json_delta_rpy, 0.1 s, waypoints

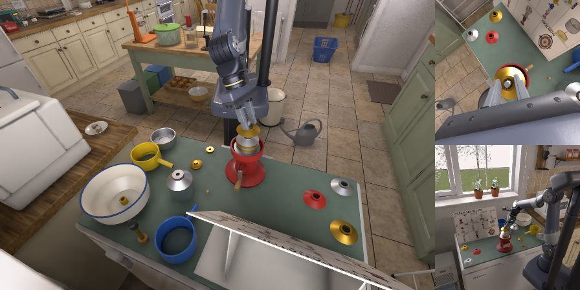R 483 76 255, 25 35 -90, 82 -57 0, 29. Base. Camera 991 58 645, -71 -12 -69, -12 99 -5

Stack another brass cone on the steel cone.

{"arm": {"position": {"x": 0.2, "y": 0.0, "z": -19.7}, "rotation": {"roll": 0.2, "pitch": -0.2, "yaw": 0.4}, "grip": 0.00}, "base": {"forward": 0.2, "left": -0.1, "turn_left": 0.0}}
